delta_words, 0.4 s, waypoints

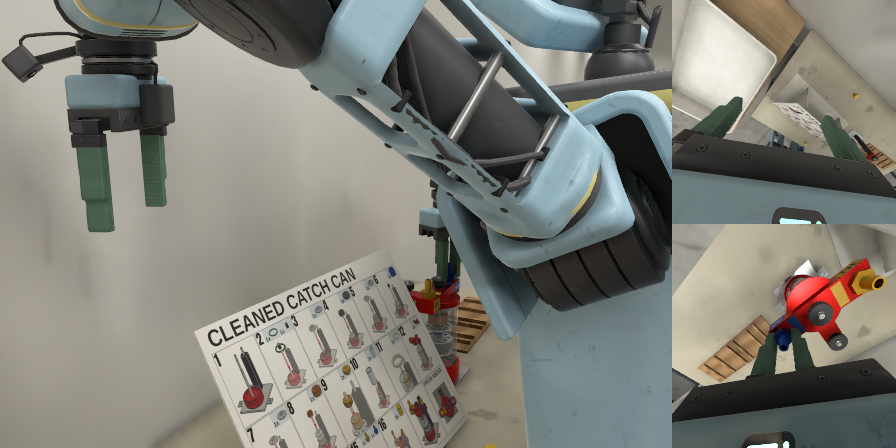R 203 328 1067, -1 100 0, -82 -1 -58, 21. L -199 104 569, 0 100 0, 10 0 99, 110. Base. Camera 515, 0 21 98, 100 2 0

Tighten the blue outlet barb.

R left 1 near 1 cw 53 close 3 L right 0 B500500500
